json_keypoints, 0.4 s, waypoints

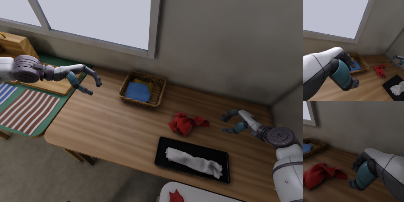R 819 -439 114, -2 43 -90, 96 27 10, 36, tips 22 30 153, 30 87 154, 6 86 154. L 616 204 222, 3 -78 -63, -100 -4 0, 42, tips 21 -27 153, 30 -90 154, 5 -89 155. Base. Camera 319 -219 777, 54 22 -81, 46 -88 7
{"right": {"points": [822.1, -490.1, 222.8, 792.4, -446.1, 111.6, 846.2, -431.0, 117.3], "thumb": [21.5, 29.9, 153.1], "index": [29.9, 86.7, 154.1], "middle": [5.6, 86.1, 154.3]}, "left": {"points": [612.0, 297.5, 297.6, 585.3, 203.1, 221.9, 647.0, 205.6, 222.2], "thumb": [21.3, -27.2, 152.8], "index": [29.6, -89.6, 154.3], "middle": [5.5, -89.1, 154.6]}, "base": [0.0, 0.0, 0.000]}

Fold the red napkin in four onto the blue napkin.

{"right": {"points": [837.6, -513.4, 160.6, 815.3, -424.6, 78.2, 871.0, -424.3, 82.3], "thumb": [21.4, 29.7, 153.3], "index": [29.9, 85.6, 154.4], "middle": [5.5, 85.7, 154.4]}, "left": {"points": [612.1, 297.5, 297.0, 585.2, 203.1, 221.3, 647.1, 205.6, 221.6], "thumb": [21.4, -26.9, 152.9], "middle": [5.5, -89.2, 154.5]}}
